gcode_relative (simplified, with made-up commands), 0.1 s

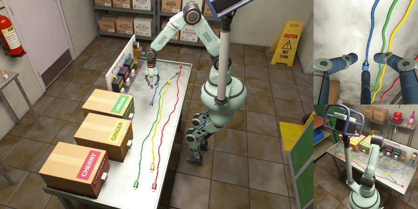R 392 201 106, -7 10 -99, -98 20 8, 34, tips 0 -25 147, 22 12 146, -21 12 146. Base. Camera -135 1392 1154, 28 -67 -69, -93 -38 0

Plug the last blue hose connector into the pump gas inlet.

G91 G1 X-8.3 Y17.6 Z-9.3 A0.0 B0.1 C3.4 S34.1
